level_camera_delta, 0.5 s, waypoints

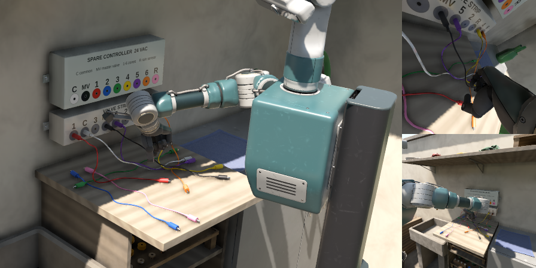R -61 802 1729, 19 98 -1, 16 -2 99, 11, tips 17 29 106, 18 65 108, 6 44 73, -10 40 66, -22 39 60. Base. Camera 864, 3 38 92, 100 -9 0

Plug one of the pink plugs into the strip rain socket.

R537541480496478478499t499501500i500499500m500500501r500501500l500500500 B501500500
